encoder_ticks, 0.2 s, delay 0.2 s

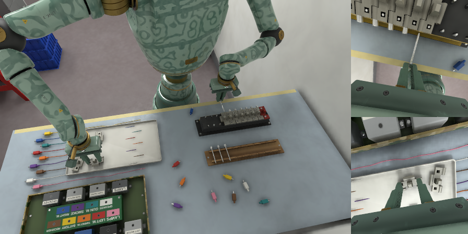R joints 86 84 -130 100 -123 43 -148, 317 -517 35, 13 -5 -99, -24 -97 1, 34. L joints 35 29 -73 119 78 -121 -76, 281 92 48, 1 0 -100, -27 -96 -1, 8. Torso joints 384. Base. Camera 699 -335 769, -48 23 -84, 43 90 0
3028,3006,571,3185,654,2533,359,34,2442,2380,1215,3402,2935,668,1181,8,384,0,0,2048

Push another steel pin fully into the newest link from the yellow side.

3013,2993,567,3173,656,2513,375,34,2448,2375,1218,3391,2939,671,1173,0,384,0,0,2048
